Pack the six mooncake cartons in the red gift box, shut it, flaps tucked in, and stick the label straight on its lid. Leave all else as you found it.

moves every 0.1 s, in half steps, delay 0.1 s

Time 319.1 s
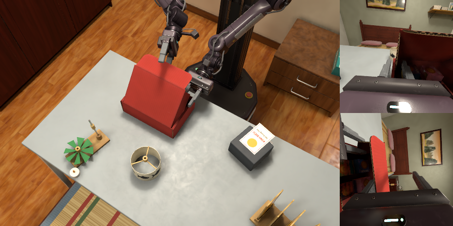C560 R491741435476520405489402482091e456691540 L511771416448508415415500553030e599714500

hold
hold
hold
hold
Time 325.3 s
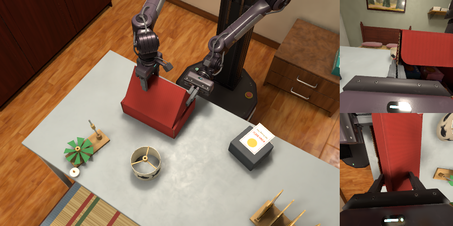C560 R479763434499600498448498414069e498706522 L512772416448506415415501552002e598714500

hold
hold
R499500497500500500491
R498498495500498500500 L501498503501500503528
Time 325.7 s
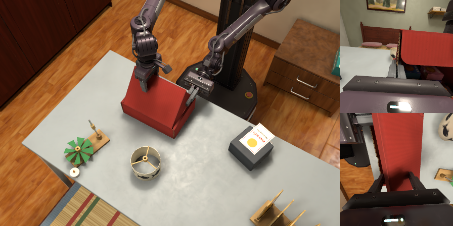C560 R478763434500600500449500414069e498705520 L512772416448506415415501552002e598714500

R498498495498498499500
hold
hold
hold
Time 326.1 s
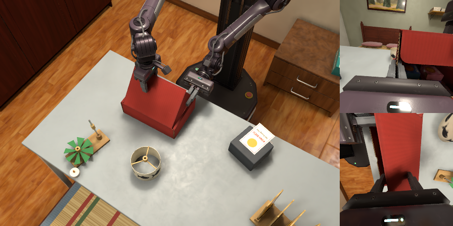C560 R478763433501600500450501414060e497705519 L511772416448506415415500552012e598714500

hold
hold
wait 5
L501498503
L507498513
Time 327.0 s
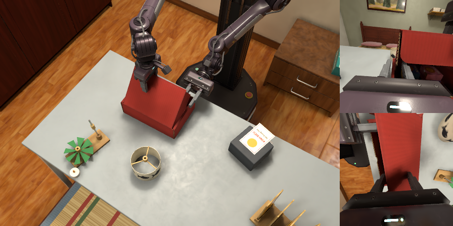C560 R478763433501600500449500414060e497705519 L512772416448506415415500552030e598714500

L514498525
L525496539
L535494551498502499500
R501502503496500503500 L543496553496504496500
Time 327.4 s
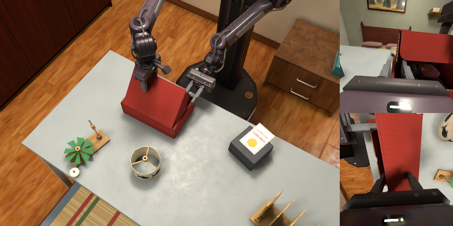C560 R478763433501600500449500414060e497705519 L515772421448506415415500552030e602714504

R502506505493500505500 L550496548489506490500
R504510509487500507500 L559498539484512483500
R504514511485500508500 L566500533482516478500
R506518510484500510500 L570500531479518476500
